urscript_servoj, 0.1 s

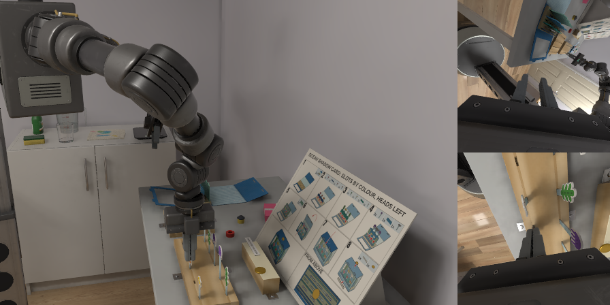R joints 74 75 -121 116 -48 -23 47, 294 -474 56, 0 0 -100, 97 -24 0, 2. L joints 77 45 -115 90 -30 42 -45, 444 190 140, -30 -77 -56, 4 -60 80, 24. Torso joints 875. Base. Camera -68 -1323 602, 46 84 -30, 88 -48 1
servoj([1.2956, 1.3156, -2.1164, 2.0309, -0.8353, -0.3944, 0.8282]) # right
rq_move(251) # right
servoj([1.3388, 0.7859, -2.0111, 1.5670, -0.5209, 0.7271, -0.7775]) # left
rq_move(199) # left
set_torso([0.875])
set_base([0.000, 0.000, 0.0000])

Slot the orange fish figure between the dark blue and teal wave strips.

servoj([1.3091, 1.3253, -2.1095, 2.0443, -0.8574, -0.3907, 0.8360]) # right
rq_move(255) # right
set_base([0.000, 0.000, -0.0001])
